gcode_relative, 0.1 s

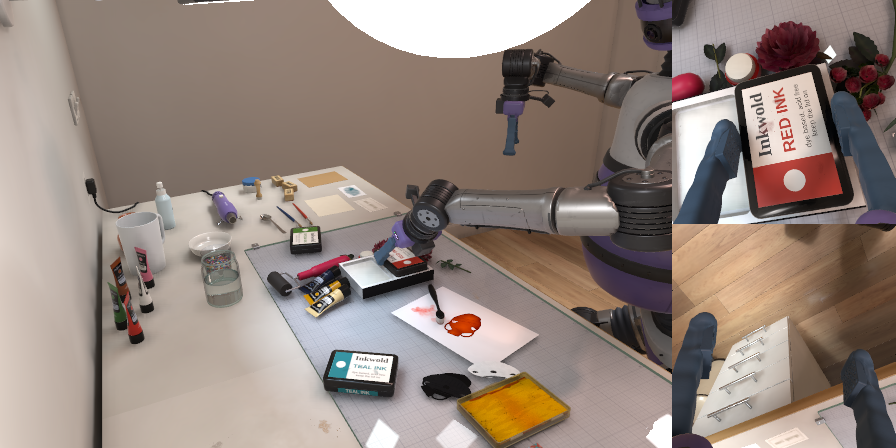R 370 -90 159, 0 0 -100, 0 100 0, 100. L 546 380 47, 47 -48 -74, -71 -70 0, 73. Camera 278 1313 543, 37 -84 -40, -92 -38 -6

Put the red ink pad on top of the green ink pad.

T2 G91 G1 X1.6 Y-0.4 Z10.7 A-0.1 B0.0 C0.2 S63.0
